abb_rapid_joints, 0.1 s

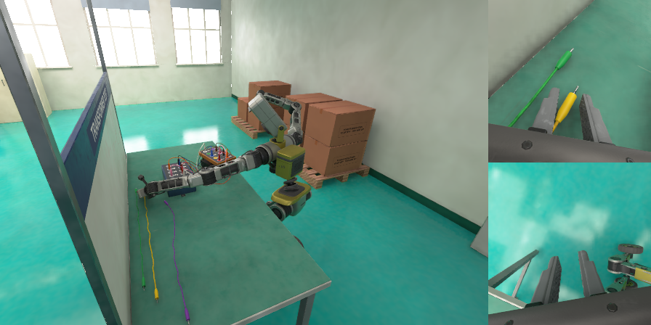R joints 139 47 -116 83 108 -109 -76, 450 -338 262, 6 -20 -98, -97 -26 0, 24. L joints 70 80 -85 35 153 -51 106, 473 718 24, 82 -5 -58, -6 -100 0, 28. Torso joints 269. Base. Camera -777 1205 858, 60 -66 -46, -73 -68 2
T_ROB_R: MoveAbsJ [139.5,47.1,-116.5,82.9,108.3,-108.7,-76.4], vmax, fine, tool0;
T_ROB_R: g_MoveTo 24.4;
T_ROB_L: MoveAbsJ [70.0,79.6,-84.8,35.0,153.3,-50.6,105.8], vmax, fine, tool0;
T_ROB_L: g_MoveTo 28.5;
Set_torso [268.6];
Set_base [0.0,0.0,0.0];

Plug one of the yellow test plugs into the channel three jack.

T_ROB_L: MoveAbsJ [68.0,78.5,-84.3,33.3,155.4,-50.5,104.0], vmax, fine, tool0;
